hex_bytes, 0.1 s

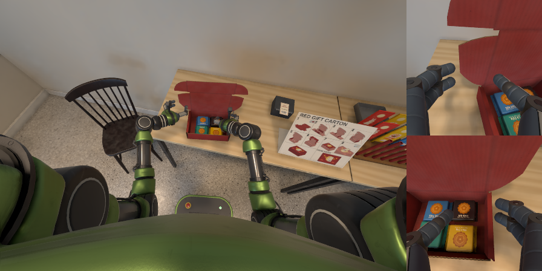R 120 730 470, 0 65 76, 100 -4 4, 61, tips 0 -40 146, 12 39 147, -12 38 146. L -129 698 527, 30 37 88, 95 0 -32, 56, tips 0 37 145, 12 -36 147, -12 -36 147. Base. Camera 1694, 0 90 45, 100 0 0

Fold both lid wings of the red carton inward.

8608C48138578C57DF9378008008008008008008008008008008038048008008008E1800800800800800800800800800800800800
